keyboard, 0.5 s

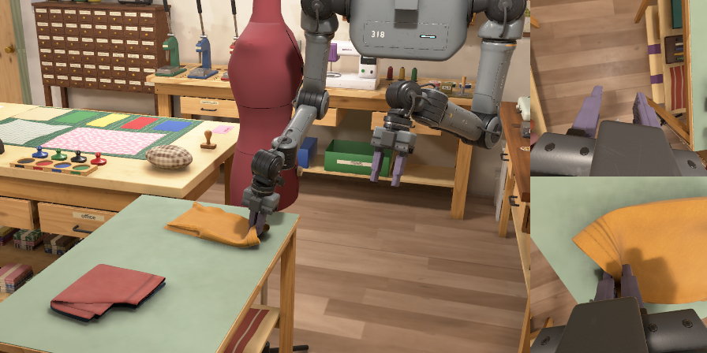R -21 763 1624, -15 99 7, -90 -17 40, 12. L 298 526 1413, -19 94 -28, -83 0 56, 44. Base. Camera 795, 0 35 94, 100 -1 0

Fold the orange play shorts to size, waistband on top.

R> a11 r37 w6 k1 l2 x6
